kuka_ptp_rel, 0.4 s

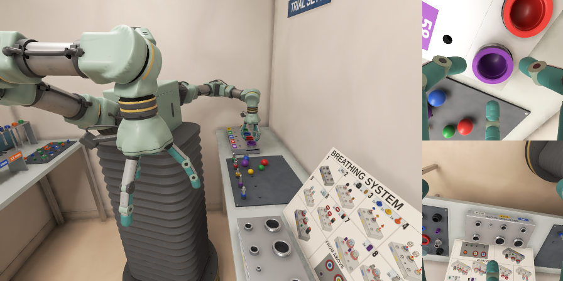R joints 5 121 3 110 -91 105 76, 330 -462 337, 0 0 -100, 0 100 0, 142, tips 0 -82 147, 71 41 147, -71 41 147. L joints 64 78 -70 111 -130 104 78, 388 446 87, 0 0 -100, 20 98 0, 66, tips 0 41 146, 36 -20 146, -35 -20 146. Torso joints 365. Base. Camera 558 -761 583, -31 87 -39, 95 31 -5

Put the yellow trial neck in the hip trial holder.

R: PTP_REL {A1 0.03, A2 -0.02, A3 -0.05, A4 -0.02, A5 -0.02, A6 0.01, A7 -0.04}
L: PTP_REL {A1 1.06, A2 -1.77, A3 0.51, A4 4.13, A5 -1.45, A6 2.90, A7 4.02}
L: GRIP(43.6)
L: SET_thumb({thumb_x 0.0, thumb_y -11.3, thumb_z 1.0})
L: SET_index({index_x -11.1, index_y 6.0, index_z -0.1})
L: SET_middle({middle_x 10.3, middle_y 5.8, middle_z 1.0})
